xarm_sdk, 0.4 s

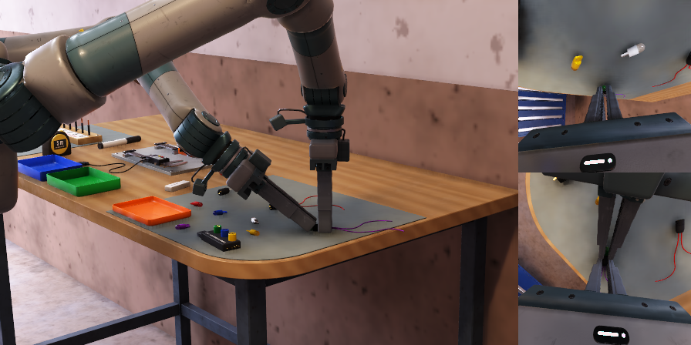R 586 -385 856, 0 0 -100, 75 66 0, 13. L 565 -361 860, 51 -58 -64, 75 66 0, 9. Camera -520 -1438 1333, 65 72 -24, 74 -67 -3
right.set_servo_cartesian([586.1, -385.2, 855.9, 179.8, -0.1, 131.1])
right.set_gripper_position(86)
left.set_servo_cartesian([565.1, -361.0, 860.4, 179.9, 49.9, 131.2])
left.set_gripper_position(59)

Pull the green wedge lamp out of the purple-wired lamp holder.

right.set_servo_cartesian([588.7, -387.4, 856.5, 179.8, -0.1, 131.1])
right.set_gripper_position(0)
left.set_servo_cartesian([560.1, -356.6, 859.1, 179.9, 50.0, 131.2])
left.set_gripper_position(0)
